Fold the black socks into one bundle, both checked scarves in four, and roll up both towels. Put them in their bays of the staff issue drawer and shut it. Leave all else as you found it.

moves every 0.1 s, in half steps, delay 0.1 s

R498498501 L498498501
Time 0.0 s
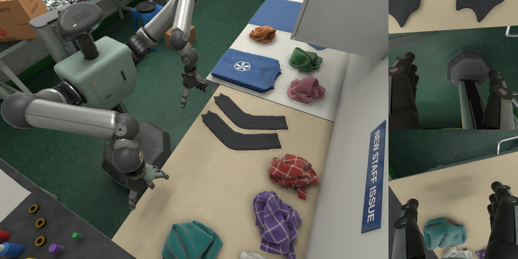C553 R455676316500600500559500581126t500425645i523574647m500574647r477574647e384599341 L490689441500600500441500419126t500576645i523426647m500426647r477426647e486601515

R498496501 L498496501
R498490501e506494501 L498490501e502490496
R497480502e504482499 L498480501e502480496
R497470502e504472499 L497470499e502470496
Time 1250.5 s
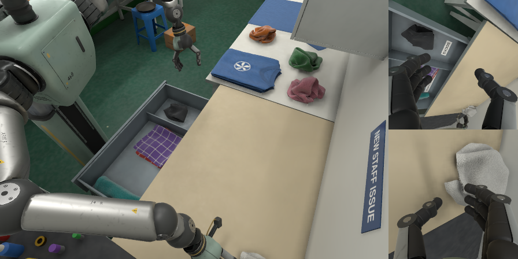C553 R518686262547585475575447460040t500471644i523528647m500528647r477528647e414594277 L487658466523594476596475491080t500549645i523452647m500452647r477452647e426578541

R506508498
R506508498
R506508498
R506508498501500502500
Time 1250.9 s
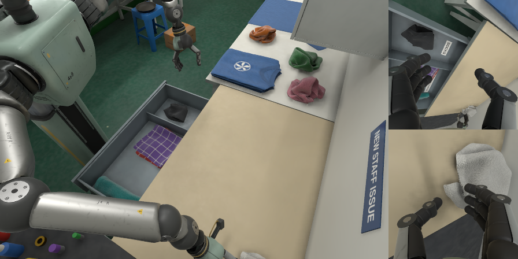C553 R520688261547585475575447460040t500471644i523528647m500528647r477528647e416596279 L487658466523594476596475491080t500549645i523452647m500452647r477452647e426578541

R506508498
R506510498t500501501i500499500m500499500r500499500
R503510498501500502500t500502500i500497499m500498500r500498500
R502510499502500503500t500500501i500499500m500499500r500499500
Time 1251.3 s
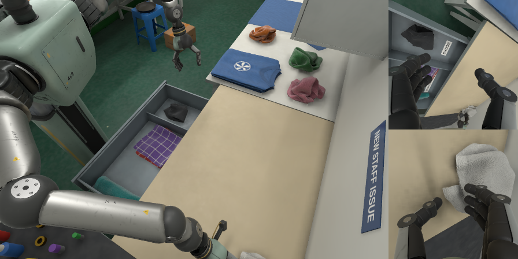C553 R521690261546586476576448460039t500471645i523528647m500528647r477528647e418597281 L487658466523594476596475491080t500549645i523452647m500452647r477452647e426578541

R500510500502500503500
R500510500502502503500
R499510498502502503500
R500510500503500505500t500503500i500497500m500498500r500498500
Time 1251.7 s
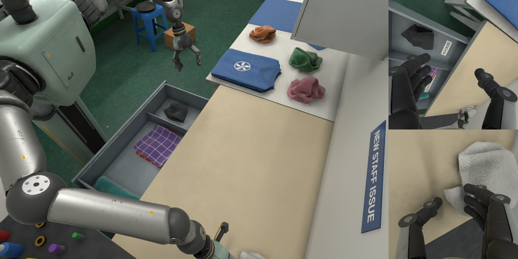C553 R522693260543587477577451458038t500471645i523527647m500527647r477527647e421599283 L487658466523594476596475491080t500549645i523452647m500452647r477452647e426578541

R502508499503500508500t500506500i500494500m500495500r500495500
R502506499504500509500m500495500r500495500
R502506499505500511500t500503499i500498499m500499499r500498499
R501506497508500512500t500508498i500495499m500496499r500496499
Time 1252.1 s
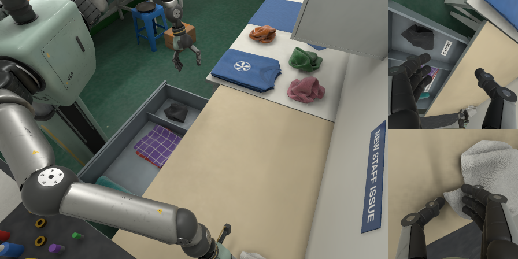C553 R523695260538590480580457457029t500476645i523522647m500523647r477523647e425600287 L487658466523594476596474491080t500549645i523452647m500452647r477452647e426578541

R501508497508500512500t500501500i500499500m500498500r500498500
R501506497505500511500t500499501
R500502500t500500501i500499500
Rt500503500i500497500m500499500r500498500
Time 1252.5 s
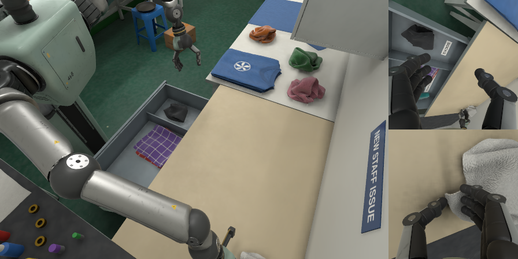C553 R523695260530594484583466456023t500480644i523521647m500521646r477521646e434603296 L487658466523594476596475491080t500549645i523452647m500452647r477452647e426578541

Rt500502500r500499500
hold
Rm500499500r500499500
Rt500502500i500498500m500498500r500498500
R497502499t500504499i500497499m500497499r500497499
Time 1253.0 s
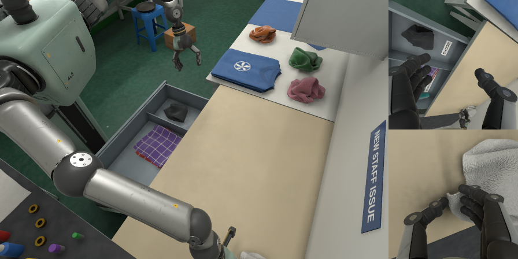C553 R523696260530594484583466456020t500483644i523518647m500520646r477520646e434604298 L487658466523594476596475491080t500549645i523452647m500452647r477452647e426578541

R499502498499500498500
R499502498498500497500t500502500
R497502499t500505499i500497499m500496499r500497499
Rt500511496i500493498m500492498r500493498
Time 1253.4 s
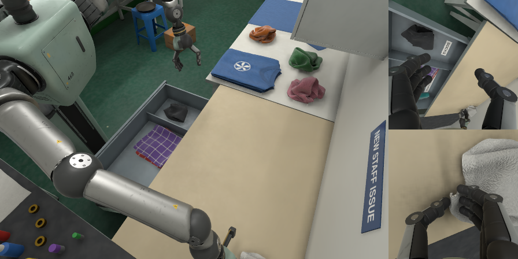C553 R524696259531593483583465456014t500487643i523515646m500518646r477517646e434604297 L487658466523594476596475491080t500549645i523452647m500452647r477452647e426578541

R498502501501500497500t500518492i500489497m500488497r500489497
Ri500491497
R497498499499500498500t500510495
Rt500507497i500498500r500497500
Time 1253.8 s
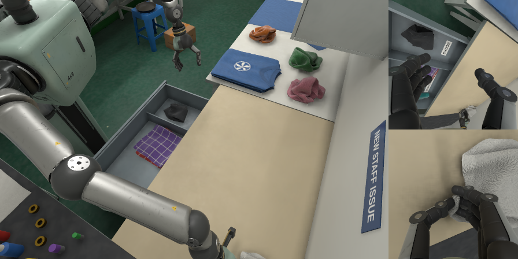C553 R524697259532593483582464456003t500495640i523506643m500516646r477509643e433604296 L488658466523594476596475491080t500549645i523452647m500452647r477452647e426578541

R497498502499500498500t500511495i500497500m500488496r500495499
R497498502498500497500t500512494m500487496r500494499
R496498501497500495500t500513493i500496499m500486496r500494498
R496500501497500492500t500513493r500494498
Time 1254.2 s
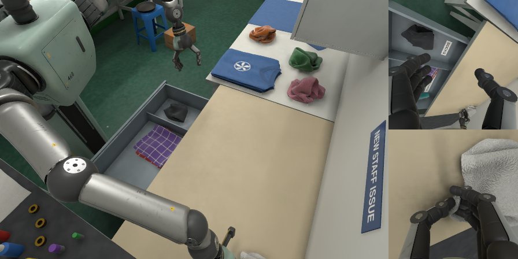C553 R524697259534592482582462457003t500495641i523503643m500516646r477507644e432604295 L487658466523594476596475491080t500549645i523452647m500452647r477452647e426578541

R496500501497500492500t500514493i500497499m500485495r500494498
R497500502497500495500m500484495
R498498501497500495500
Rt500514492i500499500m500483494r500494498
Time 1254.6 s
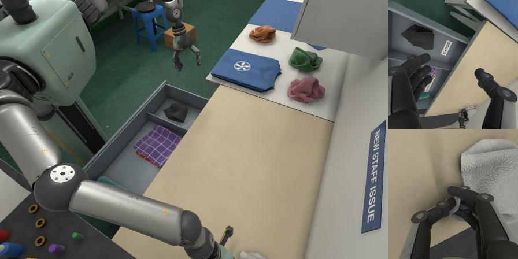C553 R524697259538590480580457458003t500496641i523500642m500517647r477506644e428603290 L487658466523594476596475491080t500549645i523452647m500452647r477452647e426578541

Ri500499500
hold
Ri500499500m500482494r500494498
hold
Rt500515492
Ri500499500
hold
Rm500481493r500494497
Rt500515491i500499499r500493497
hold
Ri500499500
R496500501
Rr500494498
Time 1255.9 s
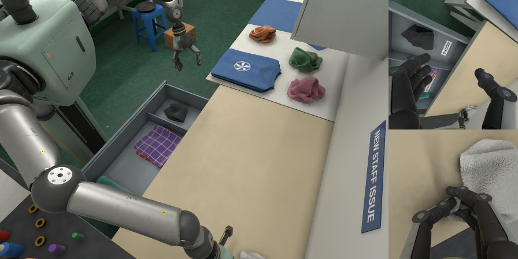C553 R524697259539590479579456458002t500497642i523497641m500517648r477504644e427603289 L487658466523594476596475491080t500549645i523452647m500452647r477452647e426578541

Rt500516491
R497498502
hold
Rm500480493
Ri500499500r500493497
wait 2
R497494499501500502500t500516490
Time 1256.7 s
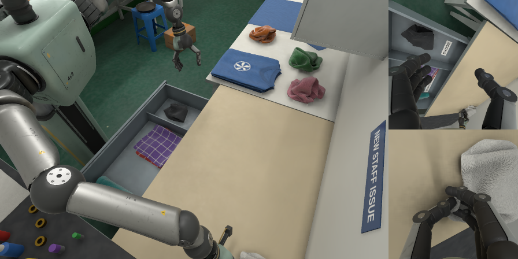C553 R524697259539590479579456458002t500497642i523496642m500517648r477504644e427603289 L487658466523594476596475491080t500549645i523452647m500452647r477452647e426578541

R496488501
R497478502502500503500
R497472502e507482507
R499468503501500502500
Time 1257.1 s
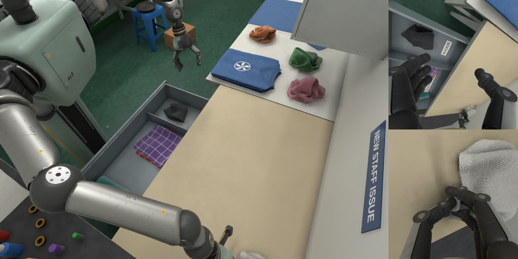C553 R524694260537591480580458458002t500497642i523496642m500517648r477501643e427602289 L487658466523594476596475491080t500549645i523452647m500452647r477452647e426578541

R497468502501500502500
R496472505m500479493
R496472505497498499500
R495474503494496499500
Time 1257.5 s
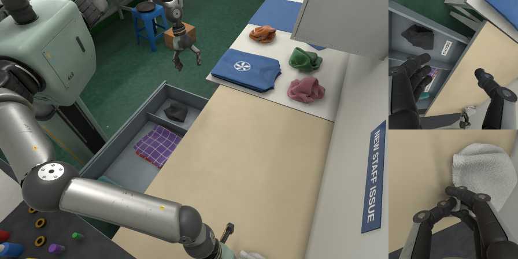C553 R523688260537591481581458458002t500498642i523496642m500517648r477500643e427597288 L487658466523594476596475491080t500549645i523452647m500452647r477452647e426578541

R493474504494496499500m500479492
R494474506496496498500i500499500
R495472508496496498500
R493474507496496498500
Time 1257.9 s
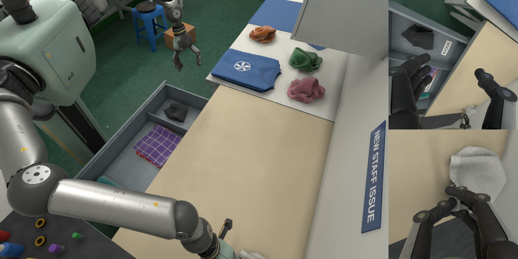C553 R523683261539590478581456462001t500498642i523496642m500517649r477500643e424594285 L487658466523594476596475491080t500549645i523452647m500452647r477452647e426578541

R494474509496496498500t500516491
R491474508494498499500r500497499
R491472508494498499500
R492472510496496498500e491484494
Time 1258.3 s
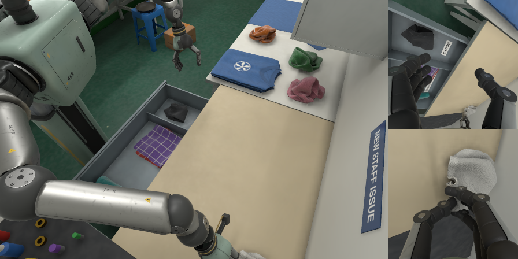C553 R522678263540588476581453465001t500498642i523495642m500517649r477500643e421591283 L487658466523594476596475491080t500549645i523452647m500452647r477452647e426578541

R492472510496496498500t500516490m500478492r500497499e490482495
R490472511495496496500e490486492
R490474511496496498500e491488494
R494484506497498499500
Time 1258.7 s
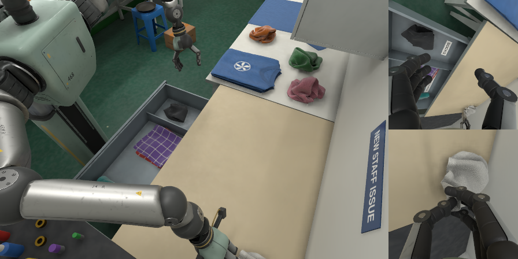C553 R520672265543587474581451469001t500498642i523495642m500517649r477499643e417587280 L488658466523594476596475491080t500549645i523452647m500452647r477452647e426578541

R497496502
Ri500499499
R498498501
hold
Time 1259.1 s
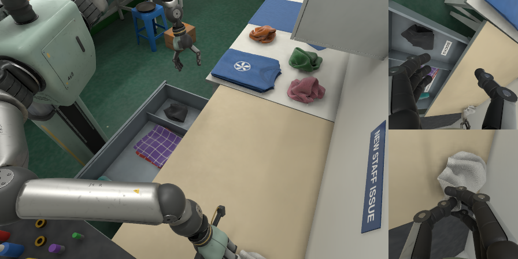C553 R520671265543586474582450470001t500498642i523495641m500517649r477499643e417586280 L488658466523595476596475491080t500549645i523452647m500452647r477452647e426578541

hold
R497494502
R497478509499498496500
R495460515498496494500
R492450517497494492500
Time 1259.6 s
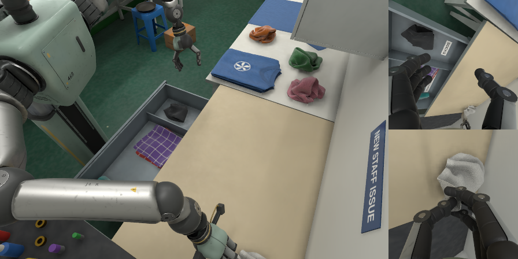C553 R520668266545585474581449471001t500498642i523494641m500517649r477499643e416585279 L488658466523594476596475491080t500549645i523452647m500452647r477452647e426578541

R491450520499494491500t500516490
R493452519500494493500
R494452520500494493500
R493454519498494494500
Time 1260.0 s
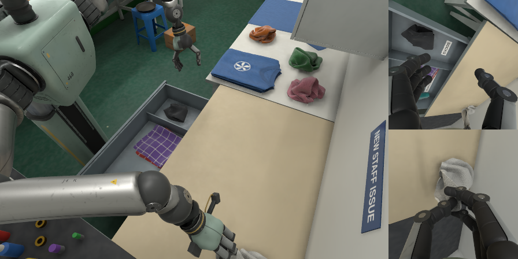C553 R518658270551583475579444475001t500498642i523494641m500517649r477499643e410582276 L487658466523594476596475491080t500549645i523452647m500452647r477452647e426578541

R493452519497494492500e484484494
R493452522499494491500e481484493
R493454522500494493500e485484495
R491454520500494493500
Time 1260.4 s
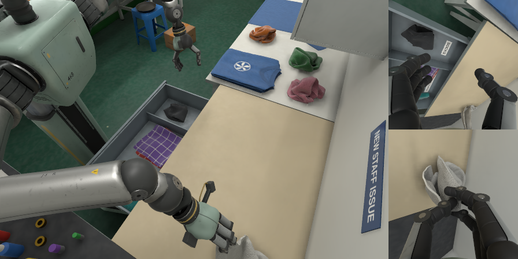C553 R517648275557579477576439479001t500499642i523494641m500518649r477499643e405579274 L487658466523594476596475491080t500549645i523452647m500452647r477452647e426578541

R491454520497494492500
R493456522492490495500
R493456522490486499500
R492454524488486500500
